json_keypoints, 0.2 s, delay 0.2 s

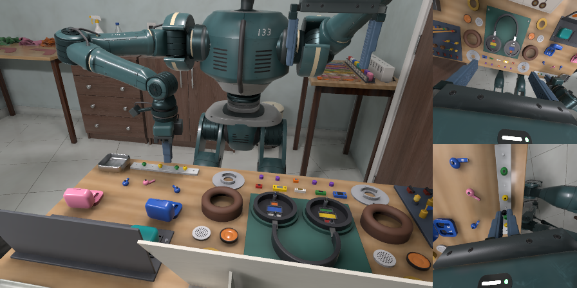R 339 -178 849, -2 -1 -100, -98 -18 2, 10. L 494 175 1168, 0 0 -100, 0 -100 0, 110. Base. Camera 1017 75 1268, -87 -15 -47, -17 99 1
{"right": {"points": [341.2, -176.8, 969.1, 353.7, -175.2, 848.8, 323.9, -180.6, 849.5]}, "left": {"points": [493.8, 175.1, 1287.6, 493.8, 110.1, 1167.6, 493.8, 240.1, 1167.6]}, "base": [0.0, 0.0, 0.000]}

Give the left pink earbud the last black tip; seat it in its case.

{"right": {"points": [408.9, -210.8, 984.7, 421.3, -208.9, 864.7, 397.6, -213.7, 864.7]}, "left": {"points": [493.9, 175.0, 1287.6, 493.9, 110.0, 1167.6, 493.9, 240.0, 1167.6]}}
